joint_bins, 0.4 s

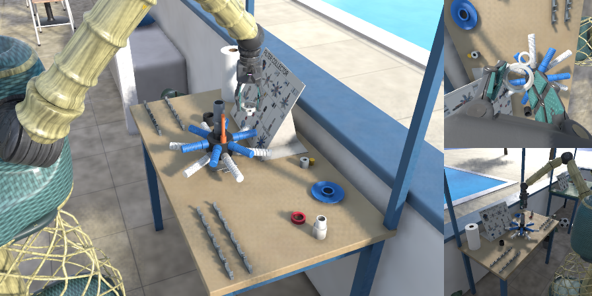R joints 146 19 15 103 -33 -51 -25, 743 -245 1097, 0 -1 -100, -76 65 -1, 53. Torso joints 672. Base. Camera -61 -1192 1775, 48 67 -57, 80 -60 -2

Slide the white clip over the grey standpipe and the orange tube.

128 119 156 139 121 125 100 100 128 128 128 128
